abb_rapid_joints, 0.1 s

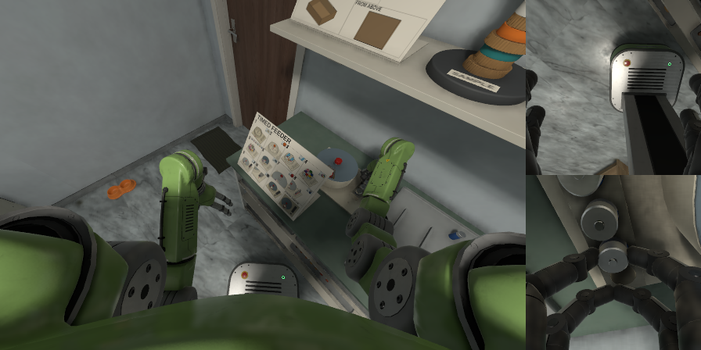R joints 29 25 12 68 134 118 82, 543 -480 61, 8 -16 -98, 88 48 0, 19, tips 18 -17 146, 18 17 146, -18 5 142, -18 -5 142. L joints 3 -64 90 91 110 160 -164, 325 211 180, 0 0 -100, 0 -100 0, 126, tips 18 74 147, 18 -74 147, -18 -74 147, -18 74 147. Torso joints 749. Base. Camera 101 3 781, 53 3 -85, 6 -100 0
T_ROB_R: MoveAbsJ [28.7,24.6,11.5,68.4,134.5,117.9,81.8], vmax, fine, tool0;
T_ROB_R: g_MoveTo 18.6;
T_ROB_R: Set_thumb [18.1,-17.1,145.9];
T_ROB_R: Set_index [18.4,17.5,146.1];
T_ROB_R: Set_middle [-18.4,5.1,142.0];
T_ROB_R: Set_ring [-18.4,-5.2,141.7];
T_ROB_L: MoveAbsJ [3.4,-63.7,89.8,90.9,109.5,159.8,-163.8], vmax, fine, tool0;
T_ROB_L: g_MoveTo 126.1;
T_ROB_L: Set_thumb [18.4,74.0,146.6];
T_ROB_L: Set_index [18.4,-74.1,146.5];
T_ROB_L: Set_middle [-18.4,-74.1,146.5];
T_ROB_L: Set_ring [-18.4,74.1,146.5];
Set_torso [749.2];
Set_base [0.0,0.0,0.0];

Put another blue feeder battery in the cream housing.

T_ROB_R: MoveAbsJ [28.8,24.6,11.5,68.4,134.4,118.0,81.8], vmax, fine, tool0;
T_ROB_R: g_MoveTo 4.1;
T_ROB_R: Set_thumb [18.1,-5.6,141.4];
T_ROB_R: Set_index [18.4,0.5,139.6];
T_ROB_R: Set_middle [-18.4,-4.4,137.5];
T_ROB_R: Set_ring [-18.4,4.3,137.2];
Set_base [0.1,0.0,0.0];
